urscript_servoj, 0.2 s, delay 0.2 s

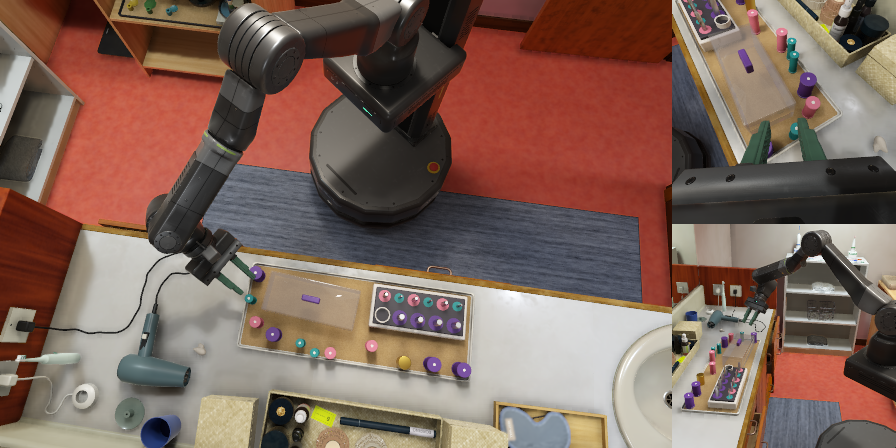R joints -8 65 51 47 72 65, 683 194 114, -9 70 -71, 97 21 9, 32. Torso joints 404. Camera 621 437 1073, -18 -21 -96, -74 67 0
servoj([-0.1411, 1.1388, 0.8821, 0.8230, 1.2485, 1.1399])
rq_move(181)
set_torso([0.404])

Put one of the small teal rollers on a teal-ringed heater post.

servoj([-0.1147, 1.2053, 0.8445, 0.9782, 1.2631, 1.1648])
